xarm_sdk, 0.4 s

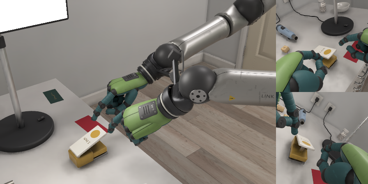R 783 -46 52, 34 14 -93, 92 13 36, 0, tips 33 78 95, 29 110 121, 5 40 64, -10 38 59, -22 38 55. L 742 69 83, -1 -42 -91, -100 4 0, 0, tips 33 -78 94, 29 -110 121, 5 -40 64, -10 -38 59, -22 -37 54. Camera 845 637 531, -16 -85 -50, -98 19 -2
right.set_servo_cartesian([783.1, -46.5, 51.9, 158.7, -4.8, 99.9])
right.set_gripper_position(0)
right.move_thumb(32.8, 78.0, 94.7)
right.move_index(28.8, 109.8, 121.3)
right.move_middle(5.4, 40.1, 64.2)
right.move_ring(-10.1, 37.8, 58.9)
right.move_little(-21.8, 37.7, 54.9)
left.set_servo_cartesian([742.5, 69.5, 82.8, -180.0, -24.6, -92.0])
left.set_gripper_position(0)
left.move_thumb(32.9, -78.1, 94.3)
left.move_index(28.9, -109.8, 121.3)
left.move_middle(5.4, -40.4, 63.6)
left.move_ring(-9.9, -37.5, 58.8)
left.move_little(-22.2, -37.2, 54.4)

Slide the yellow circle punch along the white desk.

right.set_servo_cartesian([785.4, -42.9, 48.9, 158.2, -4.6, 99.9])
right.move_thumb(33.1, 77.9, 94.7)
right.move_index(28.9, 109.8, 121.3)
right.move_middle(5.4, 40.1, 64.1)
right.move_ring(-10.1, 37.0, 59.5)
right.move_little(-21.5, 37.7, 54.7)
left.set_servo_cartesian([746.5, 69.3, 80.1, -179.5, -24.5, -91.8])
left.move_thumb(33.1, -77.9, 94.7)
left.move_middle(5.4, -40.1, 63.5)
left.move_ring(-9.9, -37.6, 58.8)
left.move_little(-21.7, -37.4, 54.6)
